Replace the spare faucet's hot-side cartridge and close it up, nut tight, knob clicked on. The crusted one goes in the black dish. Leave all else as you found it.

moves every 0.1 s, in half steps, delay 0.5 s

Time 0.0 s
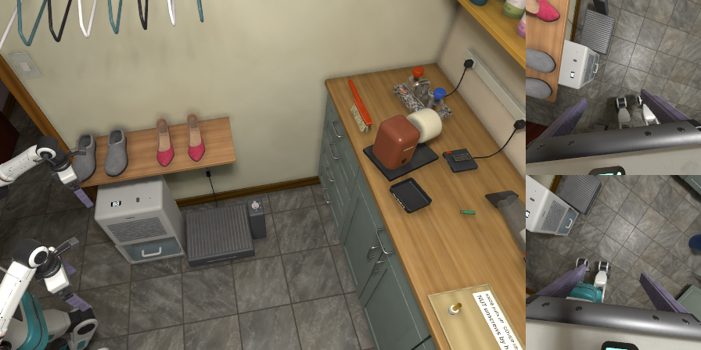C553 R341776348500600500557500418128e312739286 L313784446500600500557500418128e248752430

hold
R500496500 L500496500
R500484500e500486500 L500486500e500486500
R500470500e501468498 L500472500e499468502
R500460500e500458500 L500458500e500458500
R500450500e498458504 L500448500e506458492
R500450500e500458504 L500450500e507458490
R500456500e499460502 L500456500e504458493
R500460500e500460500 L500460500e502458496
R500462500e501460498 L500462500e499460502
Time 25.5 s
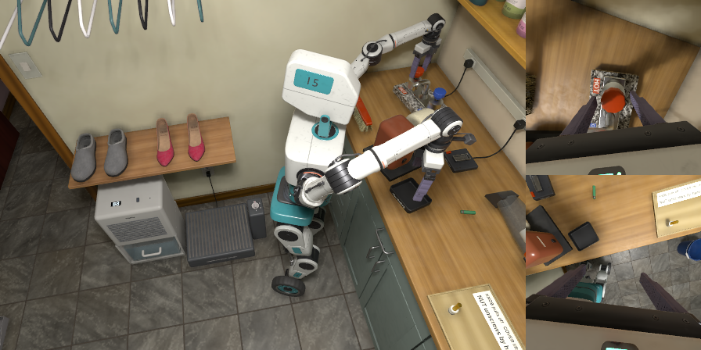C553 R611745420500600500477500403128e545708400 L677797620500600500582500557078e608750598

L499500502500500500460
L500500500500500500460
L500500500500500500460
L500500500500500500490
L500500500500500500490
L500494500500500500490
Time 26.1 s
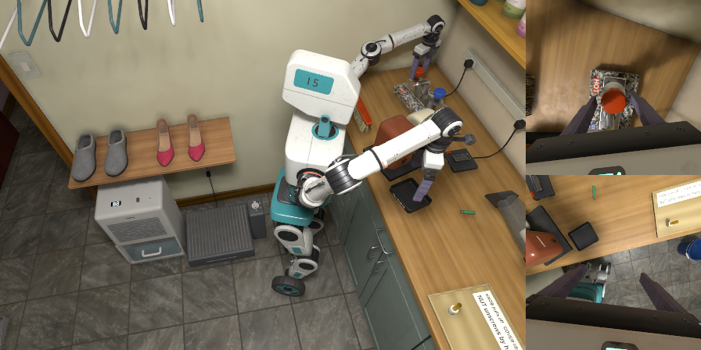C553 R611745420500600500477500403128e545708400 L677798619500600500582500557074e607750599

L500486500
L500478500
L498474499
L501478498
L500478500
hold
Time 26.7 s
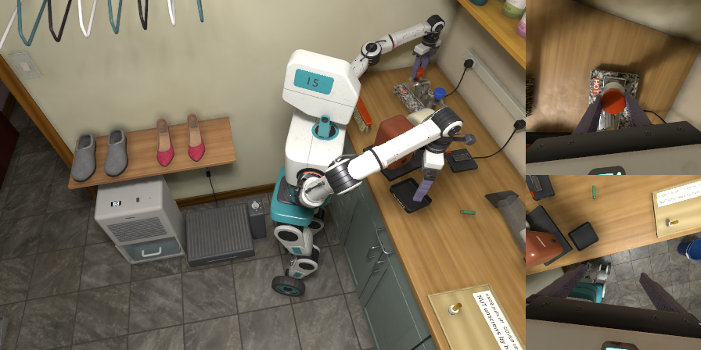C553 R611745420500600500477500403128e545708400 L677798619500600500582500557051e607750599

L500496500
hold
hold
L492494494500516500500
L481490488500530500500
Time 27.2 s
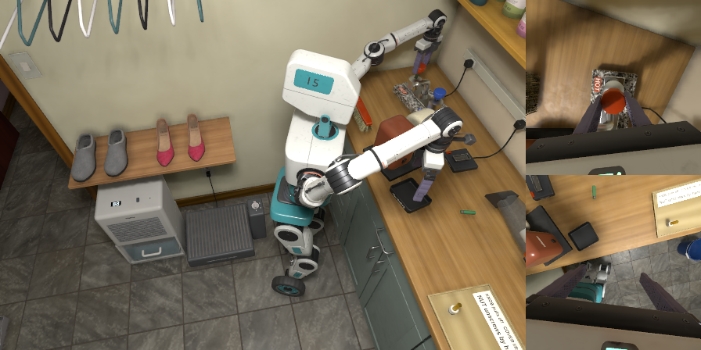C553 R611745420500600500477500403128e545708400 L677792619500600500582500557050e610748595

L465500480500532500500
L454512472500530500500
L446522461497530501500
L437534452497530501500
L432544445499532502500
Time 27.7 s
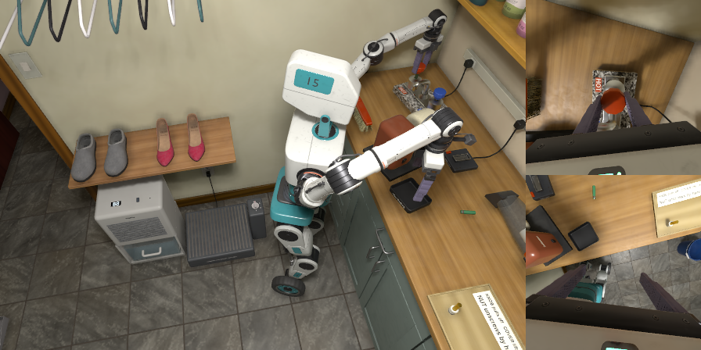C553 R611745420500600500477500403128e545708400 L676791619500600500587500550050e609748596

L432552440499534502500
L435558438499536502500
L442564434496536503500
L449570433496536503500
L457572435499536502500
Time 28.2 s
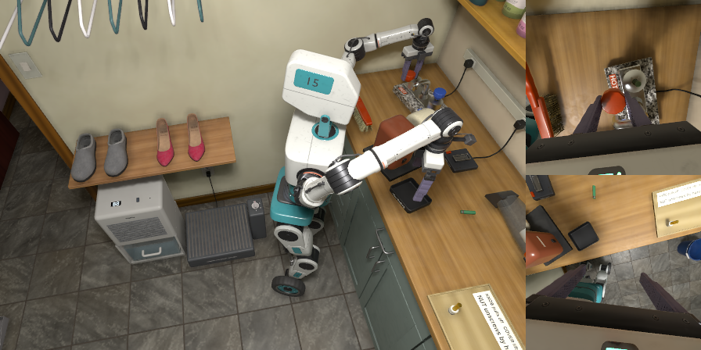C553 R611745420500600500477500403128e545708400 L662797608501600501598499522050e592754613

L465568442499536502500
L476556459498538504500
L487544478499532502500
L496530491498518499500
L499516497
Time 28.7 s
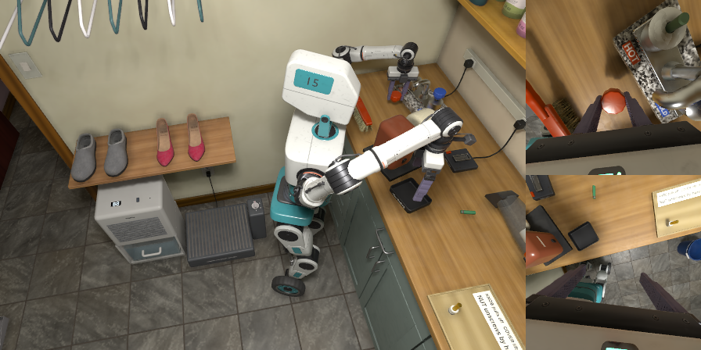C553 R611745420500600500477500403128e545708400 L646814591501600501599499487050e581769621

L500506500
hold
hold
L500500500500500500500
hold
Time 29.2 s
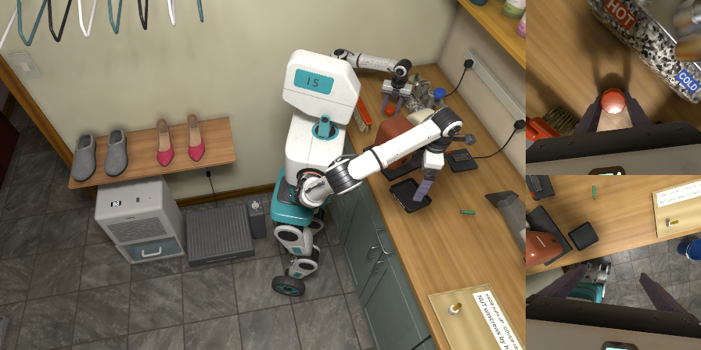C553 R611745420500600500477500403128e545708400 L641826583501600500592499462050e579773623

hold
hold
L502500501500500500529
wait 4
L498492499500502500500
L498482499499504502500
